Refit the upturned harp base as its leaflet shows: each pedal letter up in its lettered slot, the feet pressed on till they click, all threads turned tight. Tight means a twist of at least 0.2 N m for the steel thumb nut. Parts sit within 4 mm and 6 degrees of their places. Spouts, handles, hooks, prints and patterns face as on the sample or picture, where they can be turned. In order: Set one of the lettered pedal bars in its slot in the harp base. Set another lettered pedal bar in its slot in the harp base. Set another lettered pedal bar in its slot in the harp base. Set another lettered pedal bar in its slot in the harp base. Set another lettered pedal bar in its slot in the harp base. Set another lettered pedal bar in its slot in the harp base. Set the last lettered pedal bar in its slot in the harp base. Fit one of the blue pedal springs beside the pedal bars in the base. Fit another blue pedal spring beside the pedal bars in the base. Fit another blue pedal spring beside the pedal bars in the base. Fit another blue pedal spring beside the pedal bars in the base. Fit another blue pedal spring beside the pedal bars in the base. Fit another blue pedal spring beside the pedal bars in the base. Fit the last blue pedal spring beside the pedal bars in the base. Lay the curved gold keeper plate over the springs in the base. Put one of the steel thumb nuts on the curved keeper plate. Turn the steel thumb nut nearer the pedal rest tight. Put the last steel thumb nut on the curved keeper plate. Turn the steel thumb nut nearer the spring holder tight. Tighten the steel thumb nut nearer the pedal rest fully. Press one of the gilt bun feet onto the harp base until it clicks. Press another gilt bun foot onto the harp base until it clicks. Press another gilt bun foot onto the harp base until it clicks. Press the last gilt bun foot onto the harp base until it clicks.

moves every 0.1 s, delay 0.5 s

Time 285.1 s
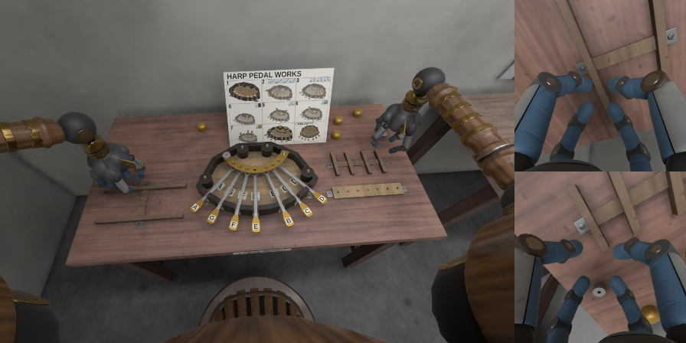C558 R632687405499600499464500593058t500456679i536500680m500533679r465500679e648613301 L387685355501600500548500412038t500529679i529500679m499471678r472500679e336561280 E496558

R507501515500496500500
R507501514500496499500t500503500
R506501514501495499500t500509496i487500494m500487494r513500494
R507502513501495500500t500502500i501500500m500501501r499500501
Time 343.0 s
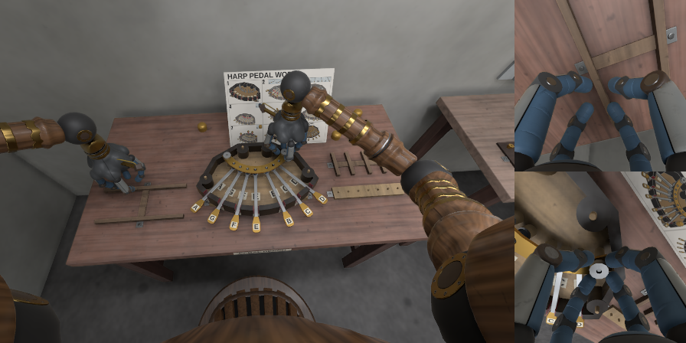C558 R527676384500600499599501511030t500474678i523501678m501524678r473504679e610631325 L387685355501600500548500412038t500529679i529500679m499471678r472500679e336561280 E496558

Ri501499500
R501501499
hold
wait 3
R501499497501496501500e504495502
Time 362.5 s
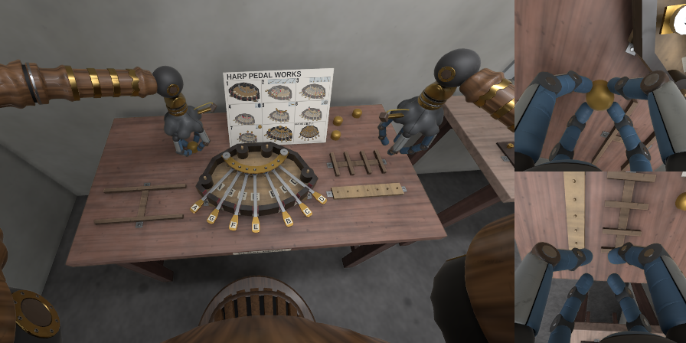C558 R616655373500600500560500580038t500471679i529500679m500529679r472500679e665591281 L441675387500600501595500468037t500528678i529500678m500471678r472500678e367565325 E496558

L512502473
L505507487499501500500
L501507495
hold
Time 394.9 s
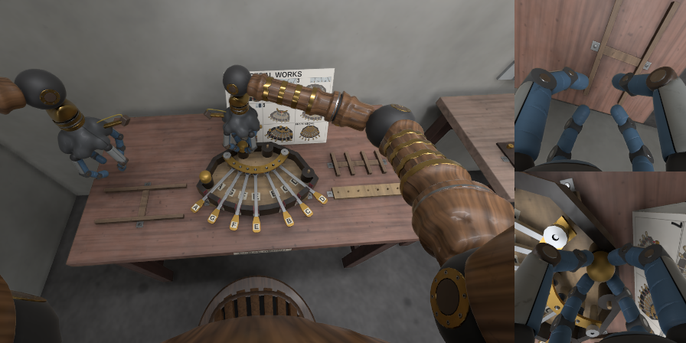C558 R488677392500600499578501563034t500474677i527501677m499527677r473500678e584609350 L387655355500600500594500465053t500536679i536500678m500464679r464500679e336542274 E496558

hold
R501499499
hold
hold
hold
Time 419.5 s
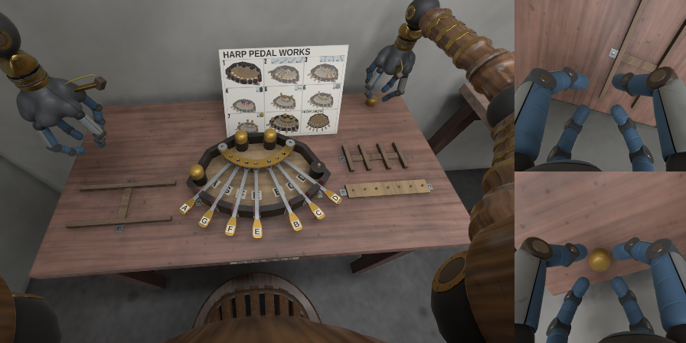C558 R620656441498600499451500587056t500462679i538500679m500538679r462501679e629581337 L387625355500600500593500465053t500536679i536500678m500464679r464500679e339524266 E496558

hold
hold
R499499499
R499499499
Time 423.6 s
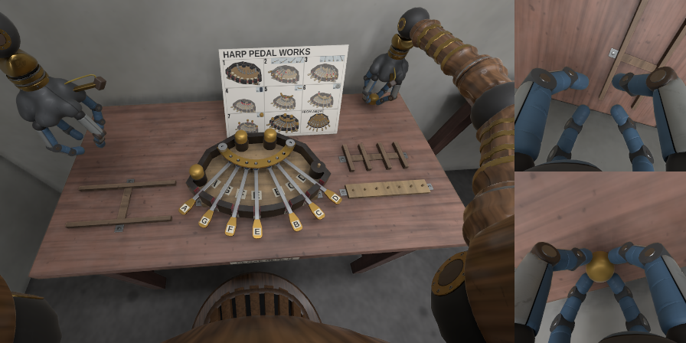C558 R620663442500600500451500587037t500471679i529500678m500528679r472500679e627584338 L387625355500600500593500465053t500536679i536500678m500464679r464500679e339524266 E496558

R477487456e517502479
R473488457e514502481
R470489459e510502486
R469490460e507502489
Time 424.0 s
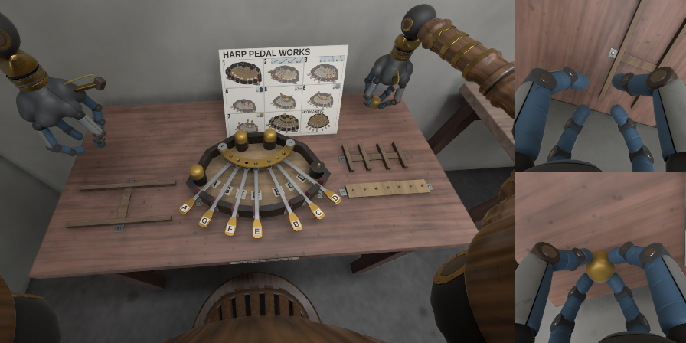C558 R614655426501600501451500587037t500471679i529500678m500527679r472500679e641582326 L387625355500600500594500465053t500536679i536500678m500464679r464500679e339524266 E496558

R467491461e504503493
R466491462e502503496
R464492462e500503499
R463492463e499502501
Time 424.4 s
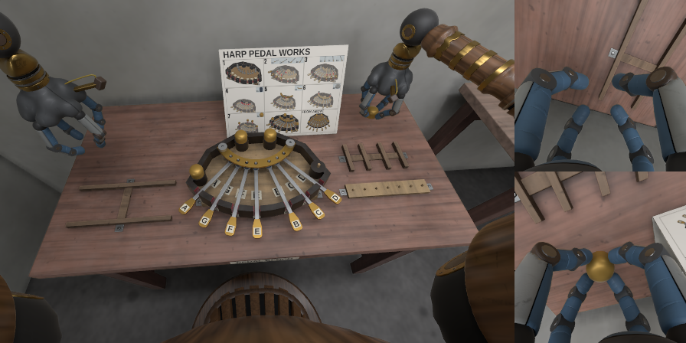C558 R603649407501600501451500587036t500471679i529500678m501527679r473500679e651583315 L387625355500600500594500465053t500536679i536500678m500464679r464500679e339524267 E496558

R463492464
R464492464
R463493464
R463493464e493493512
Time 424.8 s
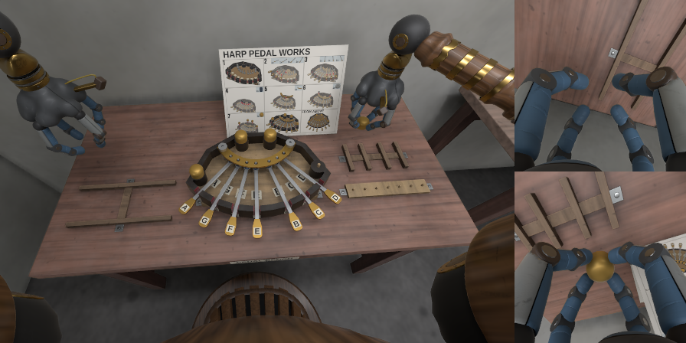C558 R589645391501600501451500587036t500471679i529500678m501527679r473500679e654583310 L387624355500600500593500465053t500536679i536500678m500464679r464500679e339524267 E496558

R463493464e494478515
R464494464e492483516
R465496465e488496517
R468498469e487502517
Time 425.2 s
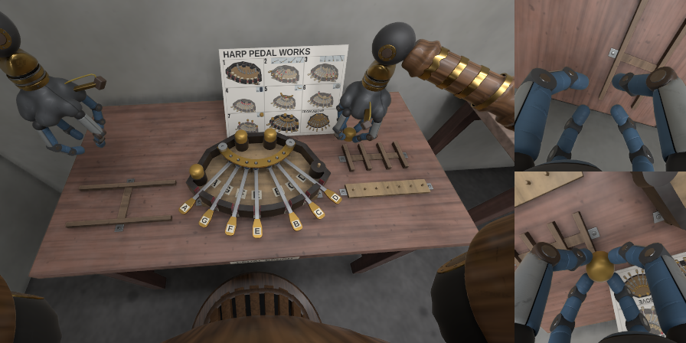C558 R573642375501600501451500587036t500471679i529500678m501527679r473500679e654584310 L387624355500600500593500465053t500536679i536500678m500464679r464500679e339524267 E496558

R478503478
R489508488
R496507495t501509496i490501496m499485493r513500494
Rt501508497i492501497m499487494r511500495
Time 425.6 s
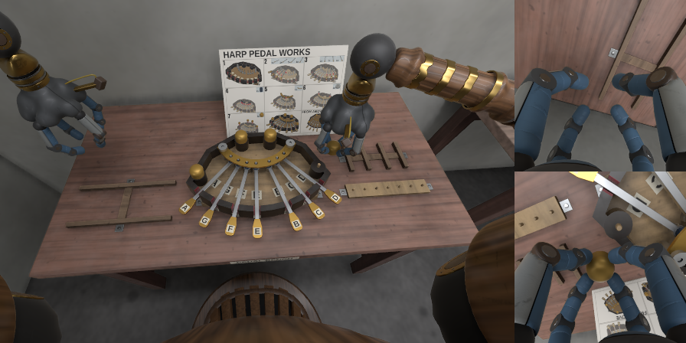C558 R558640360501600501451500587036t500471679i529500678m501527679r473500679e652579315 L387625355500600500594500465053t500536679i536500678m500464679r464500679e339524267 E496558

Rt501508497
Rt501508497
Rt501508496
hold
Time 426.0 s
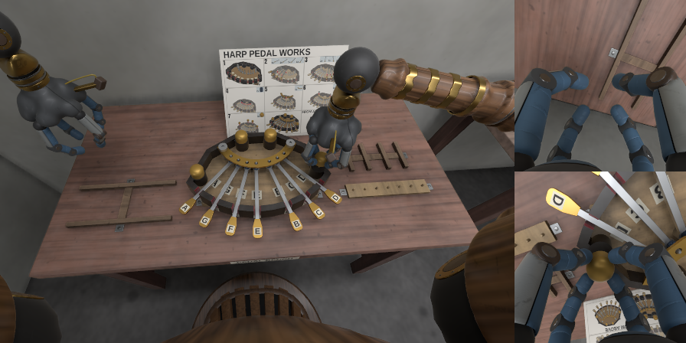C558 R549642352501600500451500587036t500471679i529500678m501527679r473500679e648580320 L387625355500600500593500465053t500536679i536500678m500464679r464500679e339524267 E496558

hold
R501500500
hold
R501500499
hold
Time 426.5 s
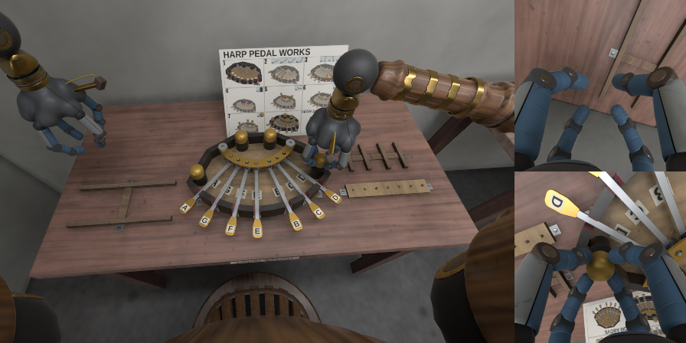C558 R549642352500600500451500587037t500471679i530500679m501527679r473500679e648581320 L387625355500600500593500465053t500536679i536500678m500464679r464500679e339524267 E496558

hold
Rt501512495i486501494m500481491r517500492
R501501498t501518491i477501488m500473484r525500486
R501502498t501519490i476501487m500472483r527500485
R501504499t501519490m500472483
R500505499t501519490i477501488m500472484
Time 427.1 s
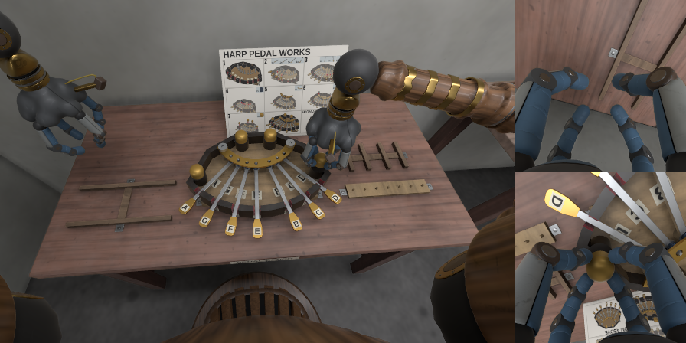C558 R549642352500600500451500587037t500471679i530500679m501527679r473500679e648581320 L387625355500600500593500465053t500536679i536500678m500464679r464500679e339524267 E496558

R500505499t501519490
R501505499t501519490
R501505499t501519490
R501505499t501519490
R501505499t501519490
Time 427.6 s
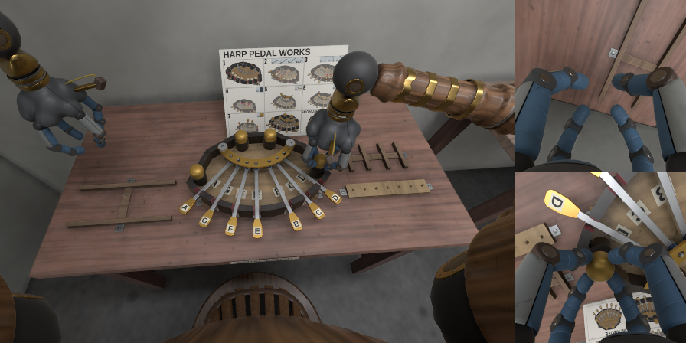C558 R550644352500600500451501587035t500471679i529500678m501527678r473500678e648582319 L387625355500600500593500465053t500536679i536500678m500464679r464500679e339524267 E496558

R500505500t501519490
R500505500t501519490
R501507499t501521489i474501486m500469481r530501483
R501509499t501523487i471501484m500466478r533501480
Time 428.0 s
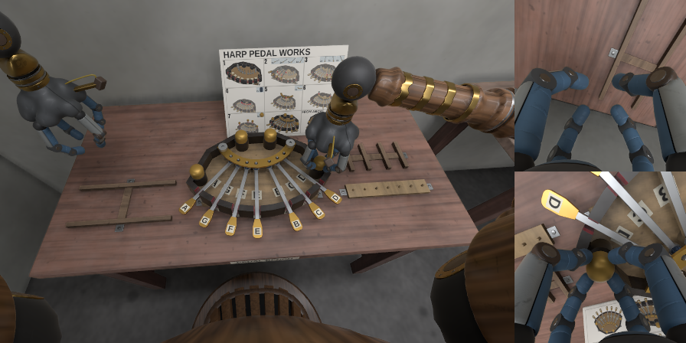C558 R549646352500600500451500587035t500472679i529500678m501527678r473500678e648583319 L387625355500600500593500465053t500536679i536500678m500464679r464500679e339524267 E496558

R501511499t500525486i466500479m499464477r536500477
R501513499
R501515499
R501500500i467500480r535500478
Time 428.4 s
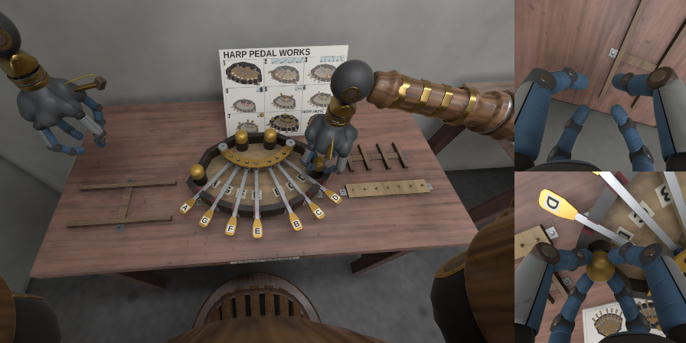C558 R549648352500600500451500587035t500472678i528500678m501526678r473500678e648584319 L387625355500600500593500465053t500536679i536500678m500464679r464500679e339524267 E496558

hold
hold
hold
hold
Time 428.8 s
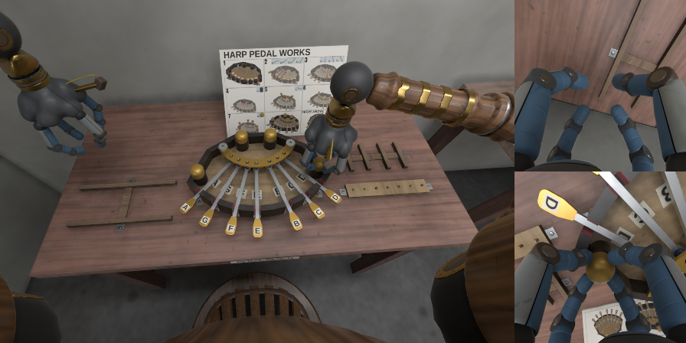C558 R550648353500600500451500587034t500472678i528500677m501526678r474500678e648585319 L387625356500600500594500465053t500536679i536500678m500464679r464500679e339525268 E496558

hold
R501499499
R501498499
hold
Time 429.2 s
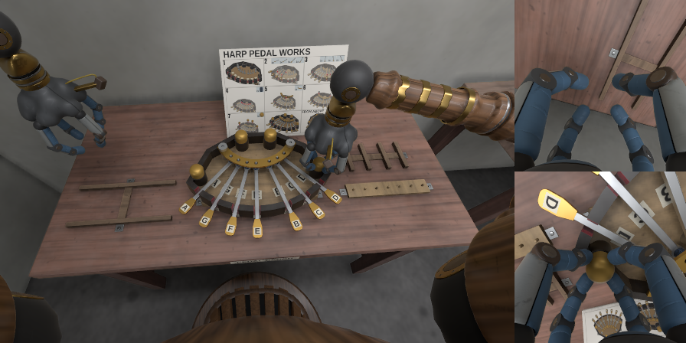C558 R549648352500600499451501587034t500472678i528499677m501526678r474499678e647585319 L387625356500600500593500465053t500536679i536500678m500464679r464500679e339524267 E496558

R501498499
hold
hold
R501499499
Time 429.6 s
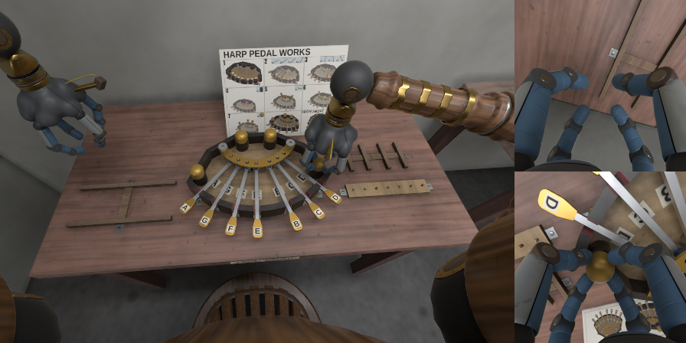C558 R549648352500600500451501587035t500472678i528500677m501526678r474499678e648585319 L387625355500600500593500465053t500536679i536500678m500464679r464500679e339524267 E496558

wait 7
Rt500518491i475500487m500474486r526501486
Rt500505498i492500497m500492497r508500497
Rt500499500i501500500m500501500r499500500
R501500499t500499500
Rt500499499i501500499m500501499r499500499
Rt500498499i501500499m500501499r498500499
Rt500494500i505500500m500507500r493500500
Ri507500500m499508500r492500500
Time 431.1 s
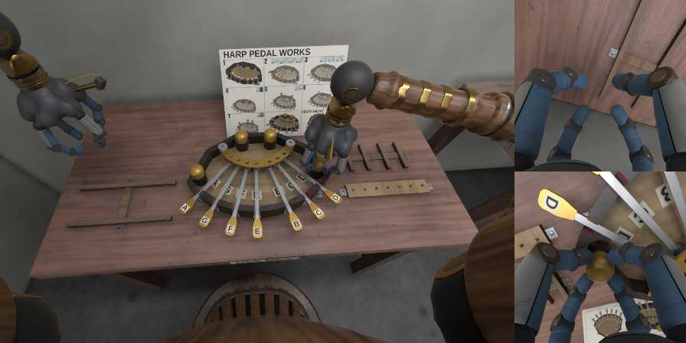C558 R549648352500600500451500587036t500471679i529500678m501527678r473499678e648585319 L387625355500600500593500465053t500536679i536500678m500464679r464500679e339524267 E496558

Ri506500501r494500501
Ri502500501m499503501
R500497499
R500490499
R504482499
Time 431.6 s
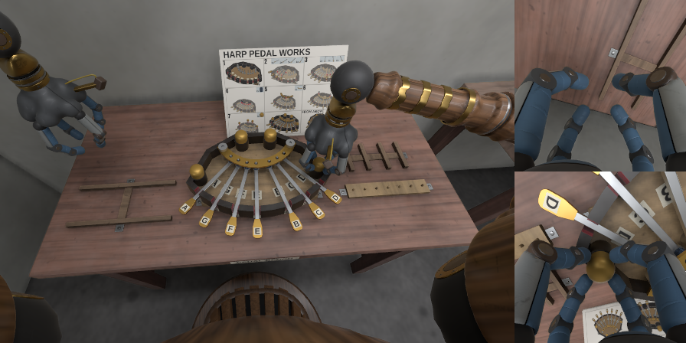C558 R550648352500600500451500587043t500467678i532500677m501530678r469500678e648585319 L387625355500600500593500465053t500536679i536500678m500464679r464500679e339524267 E496558

R519477501
R534477502
R545481503
R550484504e527487461
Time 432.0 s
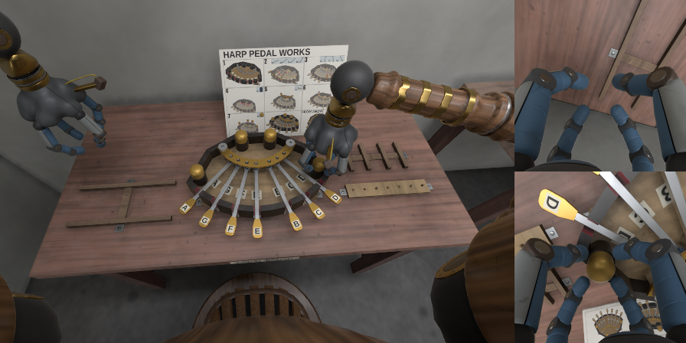C558 R549648352500600500451500587054t500464679i537500678m500537679r464500679e648585319 L387625355500600500593500465053t500536679i536500678m500464679r464500679e339524267 E496558

R552486504
R552488504
R552489504
R552489504e515492464
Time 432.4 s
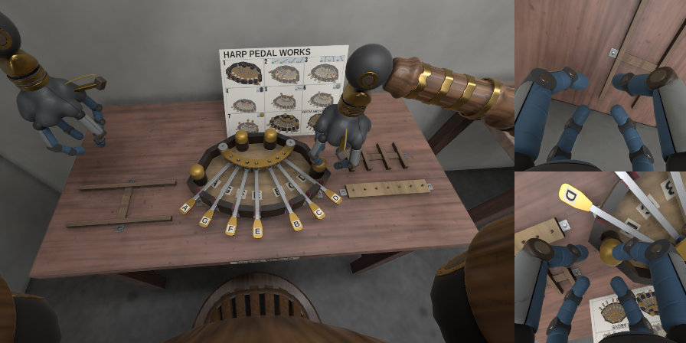C558 R557639353500600500451500587054t500464679i537500678m500537679r464500679e653580313 L387625355500600500593500465053t500536679i536500678m500464679r464500679e339524267 E496558

R552488504e513491466
R551488504e510492470
R549489504e509493472 L500500499
R544490503e506495478
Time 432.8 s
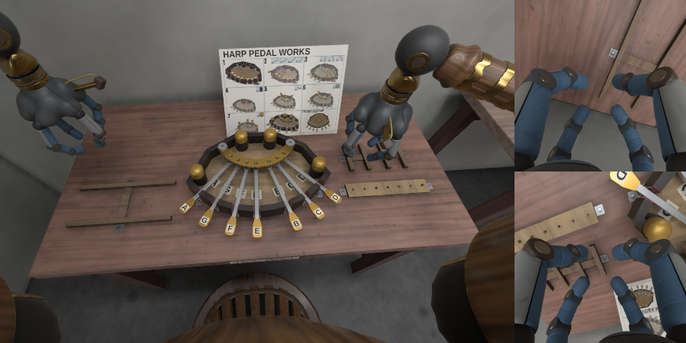C558 R579632355500600500451500587054t500464679i537500678m500537679r464500679e663576295 L387624355500600500593500465053t500536679i536500678m500464679r464500679e339524267 E496558

R533492502e503497487
R521495502e502497493
R509498501e501498498
Re500498500
